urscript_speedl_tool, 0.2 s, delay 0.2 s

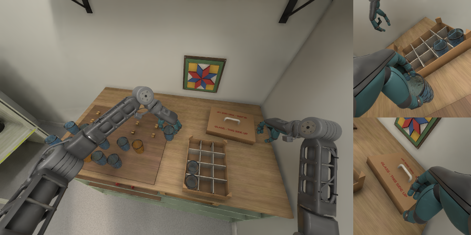R 413 539 341, 0 100 0, -17 0 99, 34, tips 15 22 124, 23 71 125, 6 71 125, -10 41 67. L -37 546 378, -1 100 1, -98 -1 19, 47, tips 15 -14 124, 24 -76 125, 6 -76 125, -10 -41 58. Base. Camera 1574, 0 76 64, 100 0 0

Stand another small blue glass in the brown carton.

speedl(in_tool([0.000, 0.000, 0.000, 0.00, 0.00, 0.00]), a=5) # right
rq_move(165) # right
set_thumb([0.000, 0.000, 0.000]) # right
set_index([0.000, 0.000, 0.000]) # right
set_middle([0.000, 0.000, 0.000]) # right
set_ring([0.000, 0.000, 0.000]) # right
speedl(in_tool([0.081, -0.201, -0.006, -0.01, -0.01, -0.05]), a=5) # left
rq_move(170) # left
set_thumb([0.000, 0.000, 0.000]) # left
set_index([0.000, 0.000, 0.000]) # left
set_middle([0.000, 0.000, 0.000]) # left
set_ring([0.000, 0.000, 0.000]) # left
set_base([0.000, 0.000, 0.00])
